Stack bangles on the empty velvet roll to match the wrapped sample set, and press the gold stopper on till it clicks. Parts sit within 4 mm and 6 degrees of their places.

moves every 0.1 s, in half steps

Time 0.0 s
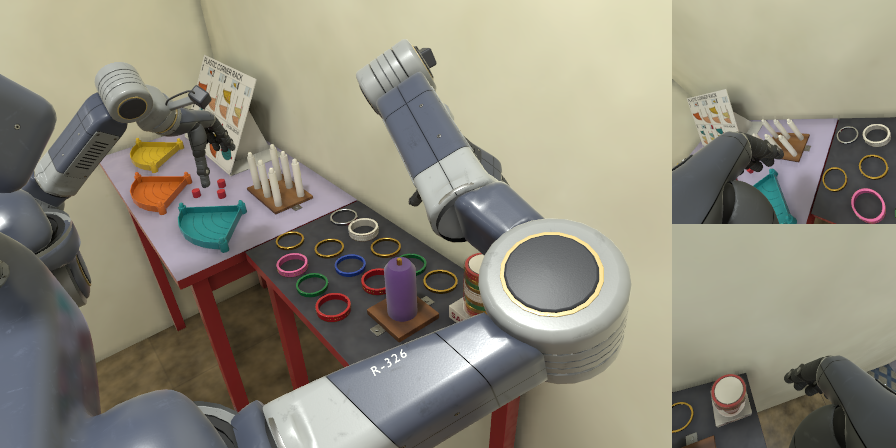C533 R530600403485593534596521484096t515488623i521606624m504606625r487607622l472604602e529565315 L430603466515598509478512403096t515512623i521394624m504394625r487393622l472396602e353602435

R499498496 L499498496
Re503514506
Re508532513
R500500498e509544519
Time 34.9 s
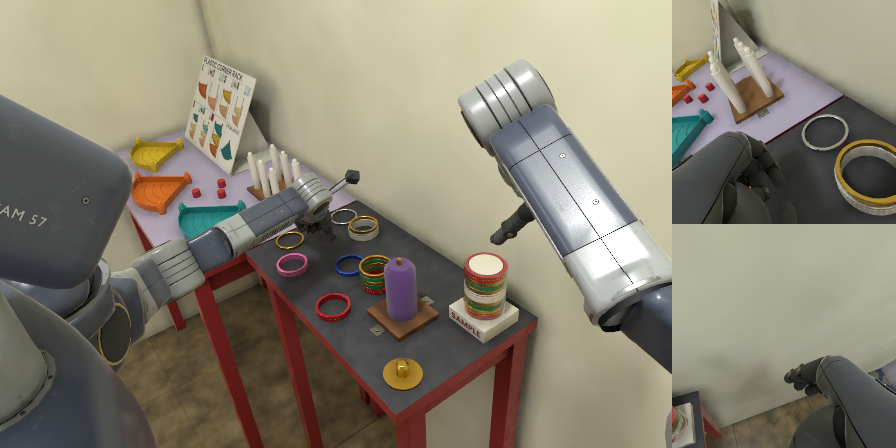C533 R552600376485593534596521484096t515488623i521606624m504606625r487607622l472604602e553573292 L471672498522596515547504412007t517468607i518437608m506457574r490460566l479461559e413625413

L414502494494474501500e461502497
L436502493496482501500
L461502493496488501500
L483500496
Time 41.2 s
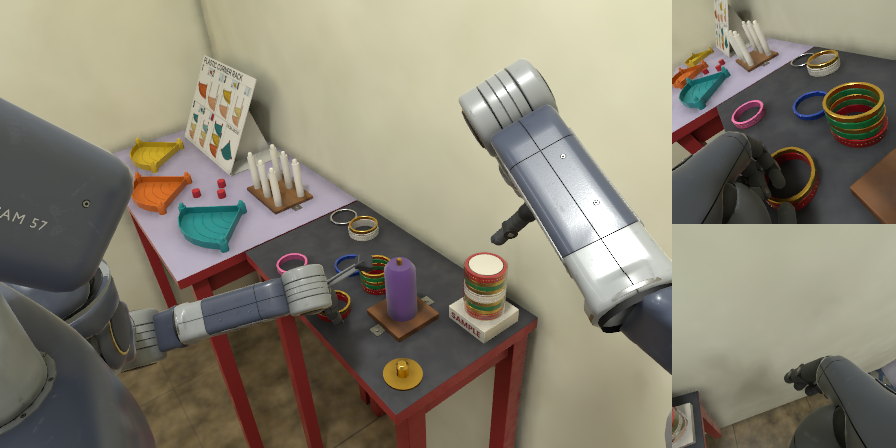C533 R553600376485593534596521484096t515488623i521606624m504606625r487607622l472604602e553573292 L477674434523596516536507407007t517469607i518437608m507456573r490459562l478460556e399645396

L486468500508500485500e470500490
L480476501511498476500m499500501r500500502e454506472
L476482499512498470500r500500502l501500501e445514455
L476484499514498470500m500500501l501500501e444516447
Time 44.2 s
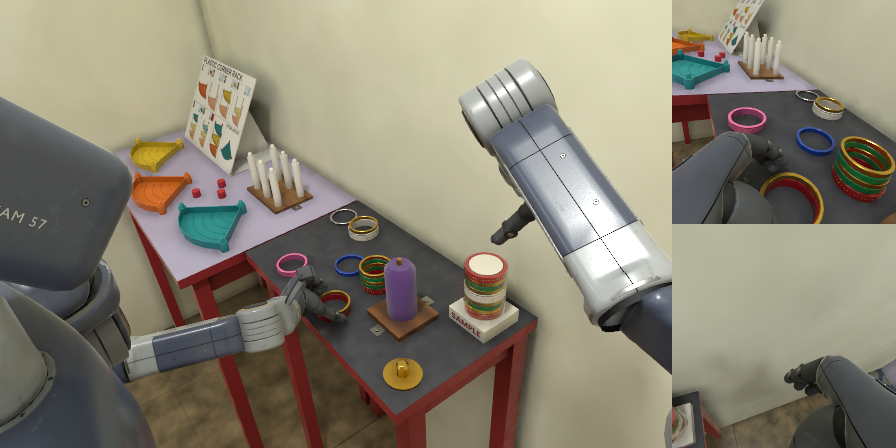C533 R553600376485593534596521484096t515488623i521606624m504606625r487607622l472604602e553573292 L476674441564568536542507410079t515500625i524406626m506406625r490460566l478461559e378646381

Lt500493501i500502501m500504500r500500498l501500498
Lt500501500i500500499m501500500r500501500l501500500
Li500500499m500499500
Lt500500499i500502499m500505500r500500501
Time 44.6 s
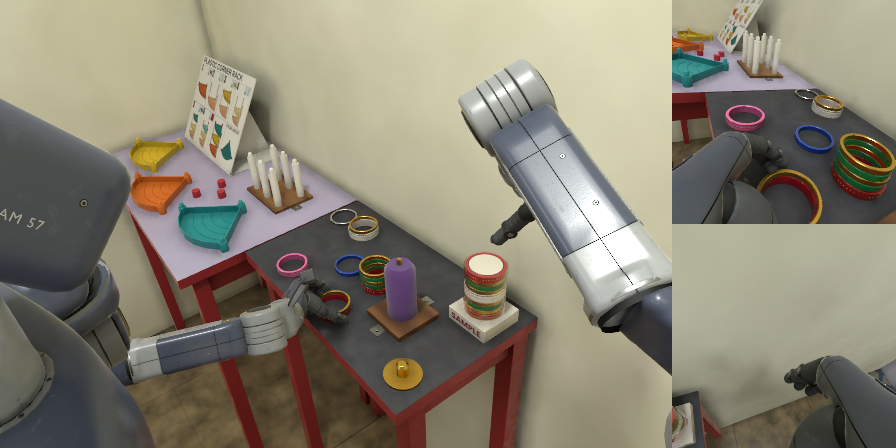C533 R552600376485593534596521484096t515488623i521606624m504606625r487607622l472604602e553573292 L476675441564568536543508410077t515498625i524407625m507407625r490460566l479461559e379647380

Li500506500m500505500
Lt500497500m500505500
Li500502500m500501500
Lt500494500i500503500m500504499r500500499l500500499
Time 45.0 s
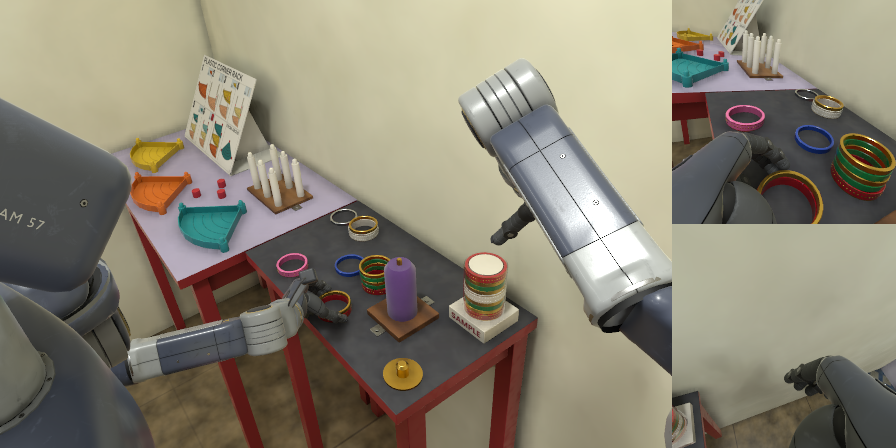C533 R552600376485593534596521484096t515488623i521606624m504606625r487607622l472604602e553573292 L476675441564568536543508410069t515496625i524412625m506412625r490460566l479461559e379647380

Lt500499500i500501500m500501500r500499500l500501500
Lt500495500i500504500m500503500r500500499l500500499
Lt501491500i500505500m500505500r500500497l500500497
Ll501500497
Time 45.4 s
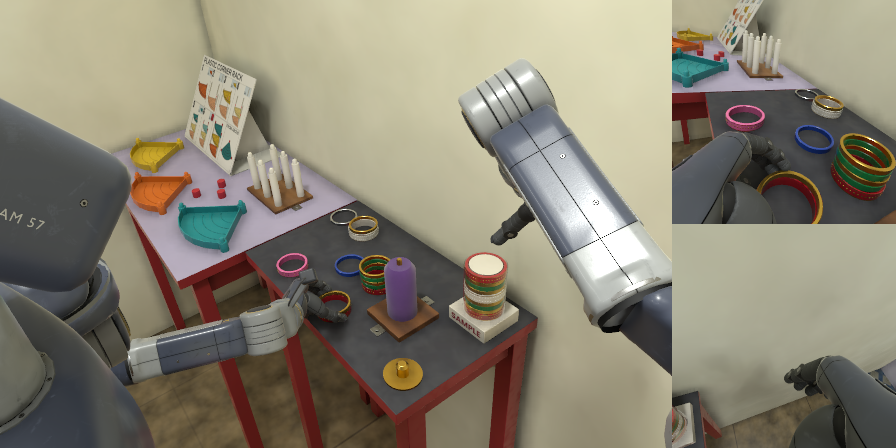C533 R552600376485593534596521484096t515488623i521606624m504606625r487607622l472604602e553573292 L476675441564568536542508410065t515494624i524415625m506413625r490460564l479461557e379647380

Li500505500r500500497l501500497
Lt500494500i499504500r500500497l501499498
Lt500496500i499503500m500503500l500499498
Lt500497500i500502500r500499498
L500496498t500498500m500502500r500499500l500500501
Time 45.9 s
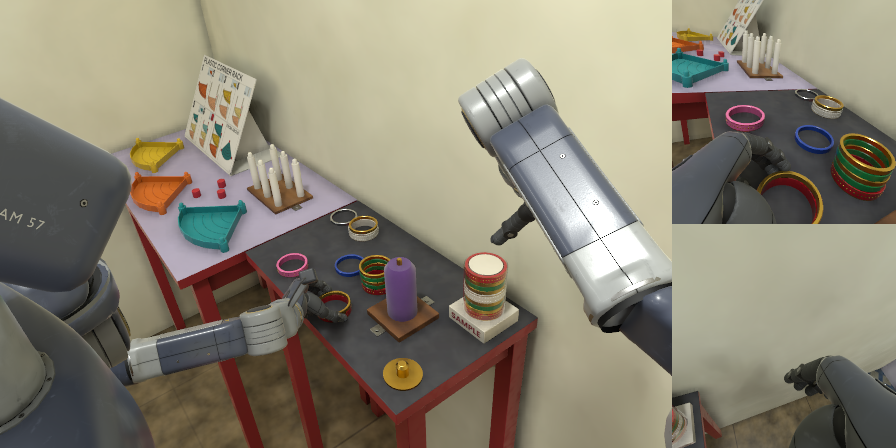C533 R552600376485593534596521484096t515488623i521606624m504606625r487607622l472604602e553573292 L476675441564568536543508410066t515495624i524415625m506414625r490460560l479460554e379647380

L500488498i500501500r500499501
L502470498500502500500t500498500r500500502l500500502
L503448495m500501500r500500502
L513426494500504500500r500500502l500501502e509482533
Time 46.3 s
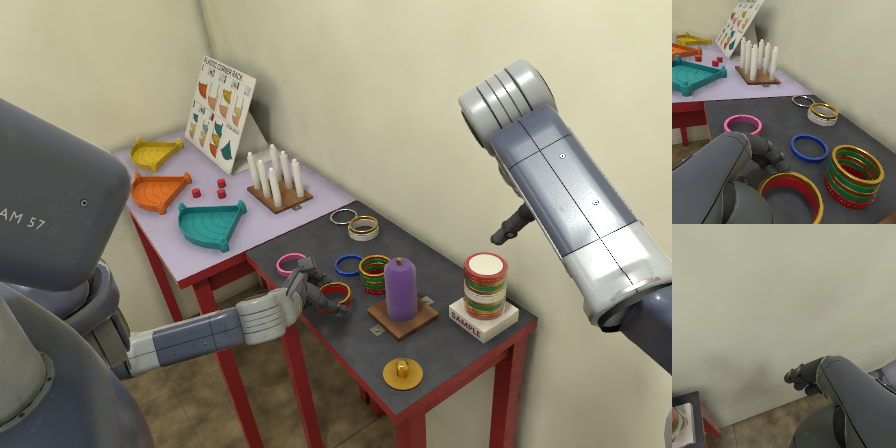C533 R552600376485593534596521484096t515488623i521606624m504606625r487607622l472604602e553573292 L477667441564568535542507409067t515495624i524415625m506413626r490459562l479460556e379646382

L527410492500508500500e519476550
L537402489500512500500t500498500e531474558
L541402488500512500500r500500501e539470561
L549408487500512500500e552466565
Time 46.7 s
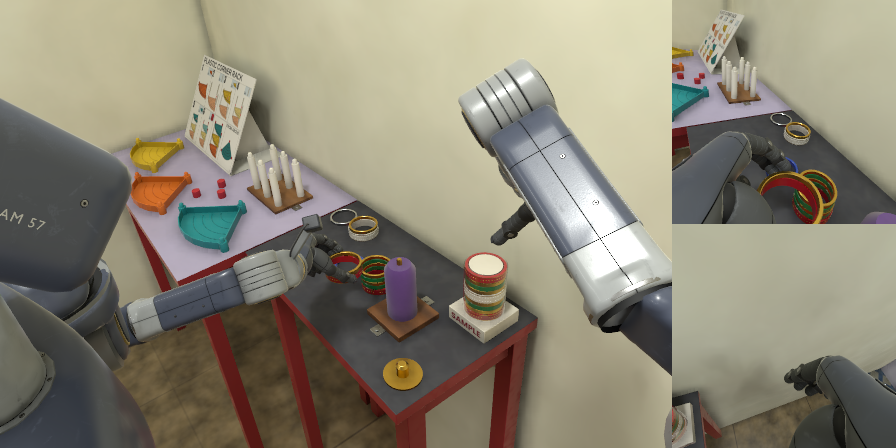C533 R552600376485593534596521484096t515488623i521606624m504606625r487607622l472604602e553573292 L485646439567568529534507406067t515496624i524415625m506413626r490459564l479461558e385640394

L560416483502512500500e564462566
L576436479502512500500e575466558
L588464477500510500500l500500501e585474546
L584488478500510498500e577484529
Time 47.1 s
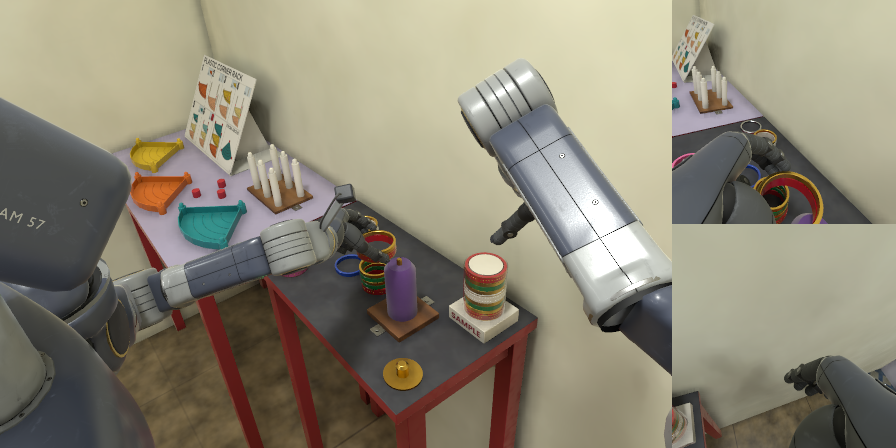C533 R552600376485593534596521484096t515488623i521606624m504606625r487607622l472604602e553573292 L503635435569568523526507404067t515496624i524415625m506413626r490459564l478461558e401633406

L564502481502508498500e555492514
L536504487502504500500
L513502494
hold
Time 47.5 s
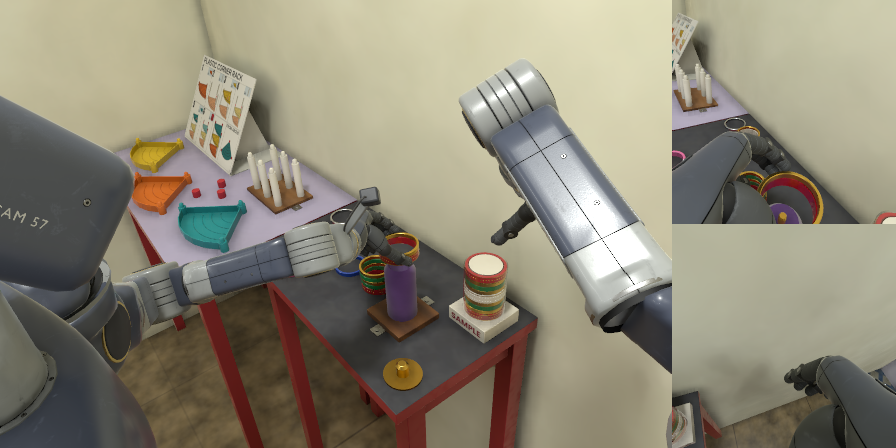C533 R552600376485593534596521484096t515488623i521606624m504606625r487607622l472604602e553573292 L510636433570568522523508403067t515496624i524415625m506413626r490459564l478461558e409632409

L498498498
hold
hold
L498516498
L498534500
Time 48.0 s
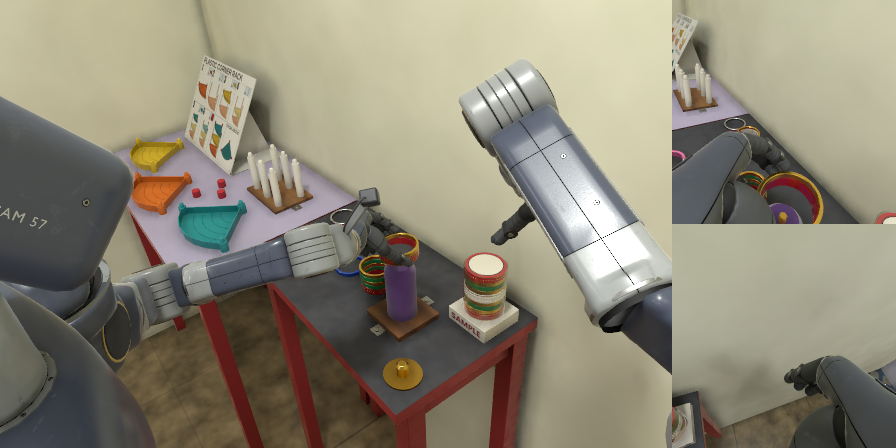C533 R553600376485593534596521484096t515488623i521606624m504606625r487607622l472604602e553573292 L510637433570568522523508403067t515496624i524415625m506413626r490459564l478461558e408632408

L498540500
L498536498e490514489
L497534496e491510491
L500534498
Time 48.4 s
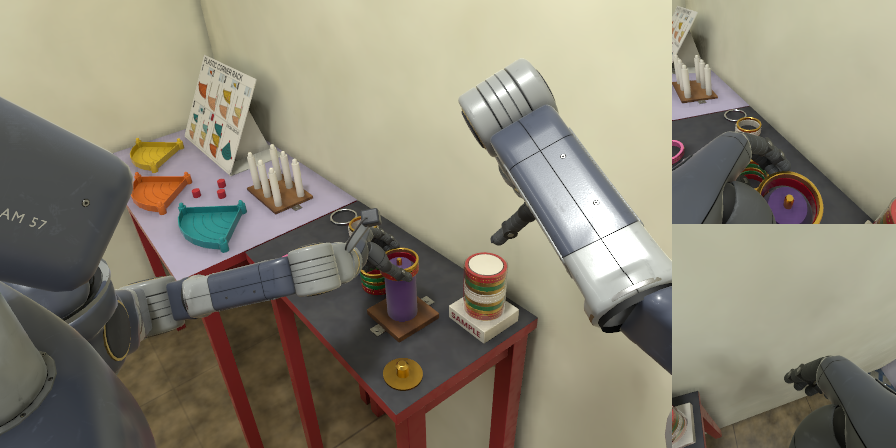C533 R552600376485593534596521484096t515488623i521606624m504606625r487607622l472604602e553573292 L510646433570568522523508403067t515496624i524415625m506413626r490459564l478461558e406636405

L500540498
L500546498
L498556498e489520481
L498564498e489518481
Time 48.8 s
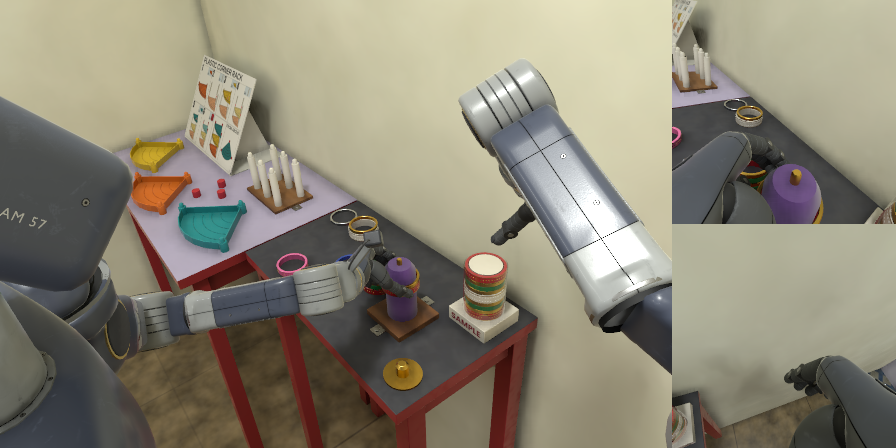C533 R553600376485593534596521484096t515488623i521606624m504606625r487607622l472604602e553573292 L510656433570568522523508403067t515496624i524415625m506413626r490459564l478461558e404641401

L498562498e491520481
L497556496e495518482
L499540496
L500526498t500499500
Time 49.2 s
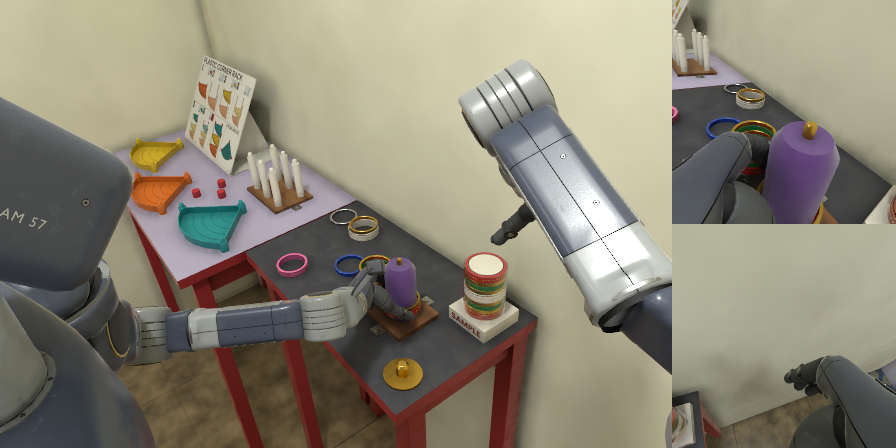C533 R552600376485593534596521484096t515488623i521606624m504606625r487607622l472604602e553573292 L510668433570568522523508403067t515496624i524415625m506413626r490459564l478461558e402644397

L498516498i500501500m500501500
L498508498t500501500i500499500m500499500
Lt500502500i500497500m500497500
Lt500504500i500496500m500496500
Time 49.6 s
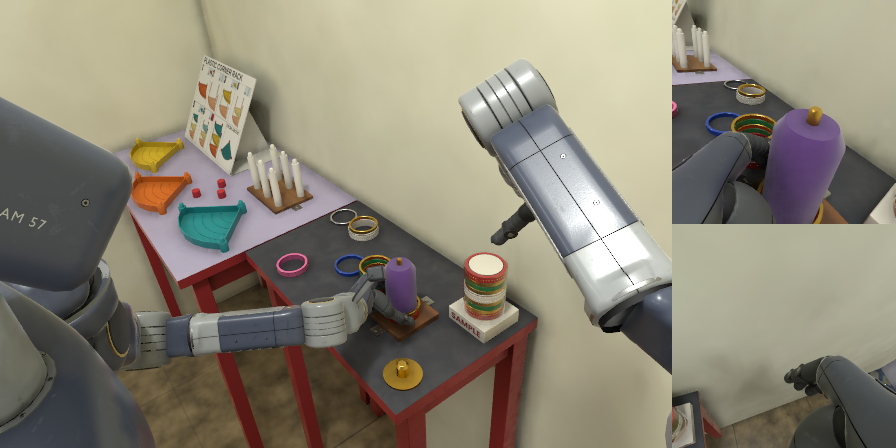C533 R552600376485593534596521484096t515488623i521606624m504606625r487607622l472604602e553573292 L510671433570568522523508403069t515497624i524414625m506412626r490459564l478461558e402645396

Lt500505500i500494500m500495500
Lt500503500i500494500m500495500r500500501
Ll500500501
L496498499
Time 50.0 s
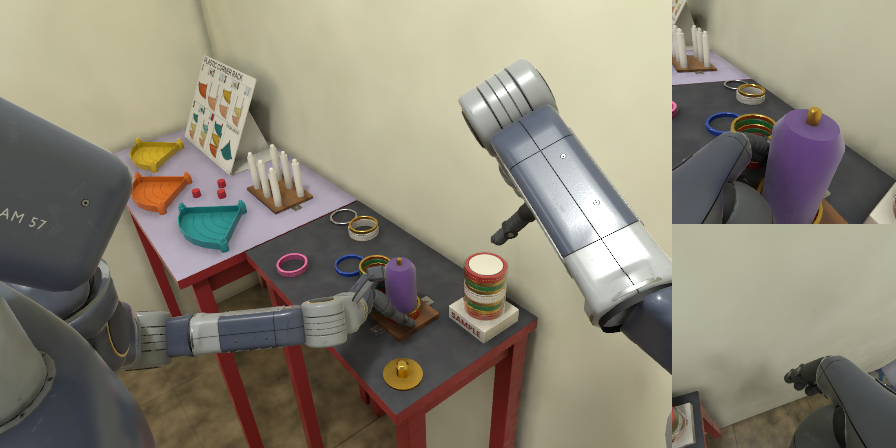C533 R553600376485593534596521484096t515488623i521606624m504606625r487607622l472604602e553573292 L510671433570568522523508403080t515501624i524407625m506407626r490459565l478461559e402645396

L477494493500500498500t500499500r500500501
L454488488l501500500e457502484
L434478489501498496500e439496480
L425468499503496495500e430488480
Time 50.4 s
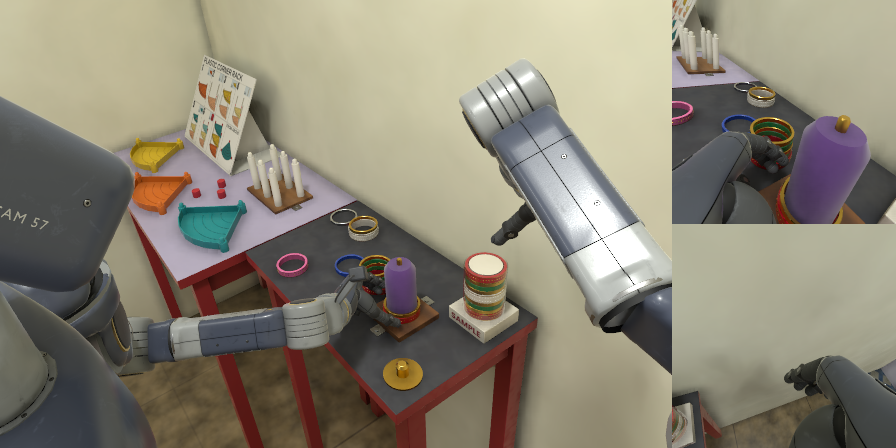C533 R553600376485593534596522484096t515488623i521606624m504606625r487607622l472604602e553573292 L501668432571567523524508403079t515500624i524406625m506406626r490459566l479461559e393645393

L444460530501494496500e451480495
L469458565501496494500e476472516
L481462581501496494500e487470524
L482470583501494494500e491472521
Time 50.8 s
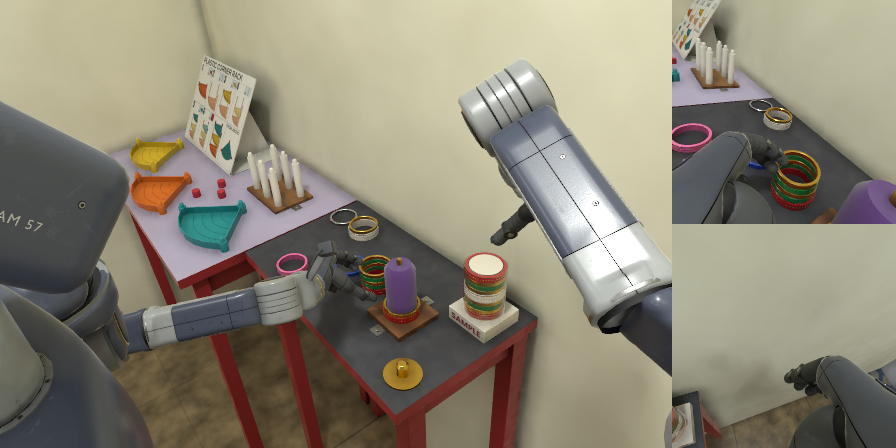C533 R552600376485593534596521484096t515488623i521606624m504606625r487607622l472604602e553574292 L493661441573564526527508404079t515500624i524406625m506406626r490459566l479461559e385640394

L485476565503496495500e494478517
L488482544
L493490521502498498500
hold
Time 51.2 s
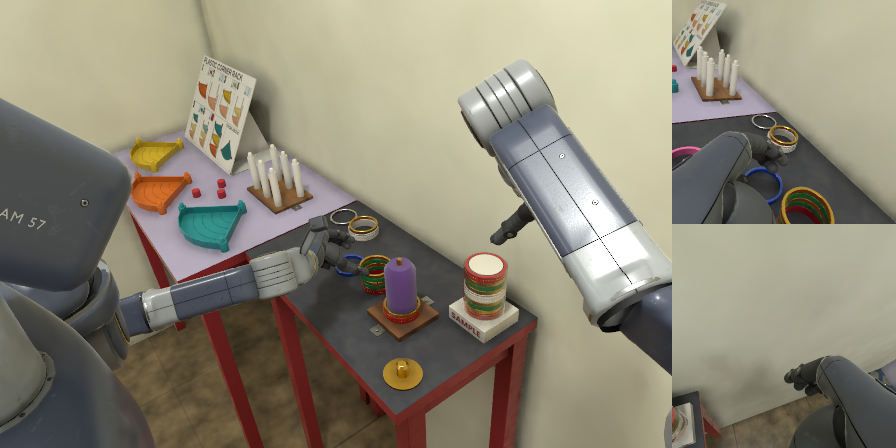C533 R552600376485593534596521484096t515488623i521606624m504606625r487607622l472604602e553573292 L490657454574561528530508405079t515500624i524406625m506406626r490459566l479461559e384636397

L500498498
hold
L502500498
L516514502
